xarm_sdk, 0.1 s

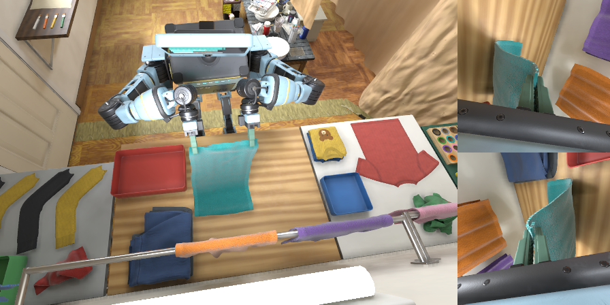R 557 -110 1087, 70 1 -71, -71 0 -70, 5. L 557 113 1085, 69 0 -72, 72 0 69, 3. Base. Camera 939 -58 1835, -43 9 -90, 16 99 2
right.set_servo_cartesian([556.6, -109.9, 1087.0, -135.4, 0.2, -89.8])
right.set_gripper_position(35)
left.set_servo_cartesian([557.2, 112.6, 1084.9, 136.0, 0.2, 90.0])
left.set_gripper_position(24)
base.move(0.0, 0.0, 0.0)

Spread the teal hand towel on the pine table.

right.set_servo_cartesian([532.7, -109.5, 1064.0, -140.8, 0.3, -89.8])
right.set_gripper_position(0)
left.set_servo_cartesian([532.8, 112.5, 1061.9, 141.4, 0.0, 89.9])
left.set_gripper_position(0)
